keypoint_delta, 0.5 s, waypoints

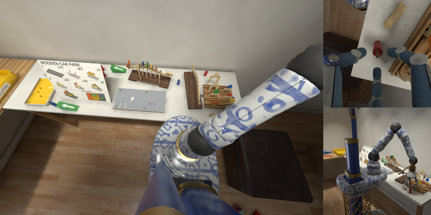R 475 698 248, 0 100 0, 25 0 97, 45, tips 0 -31 147, 26 15 147, -26 15 147. Base. Camera 783, 0 92 40, 100 0 0

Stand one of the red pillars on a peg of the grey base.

R500546501499501496501501505t500500500i501500501m499500501 B500500500
